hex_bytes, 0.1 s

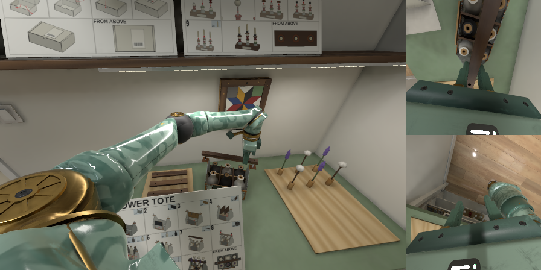R 517 424 -193, 2 100 -1, -73 1 -69, 48. L 191 453 475, -1 100 -1, 21 1 98, 21. Base. Head 42 34. Camera 1464, 0 56 83, 100 0 0

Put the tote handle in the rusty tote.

8008008008008008008E580680381E800800800E5C800800800800800
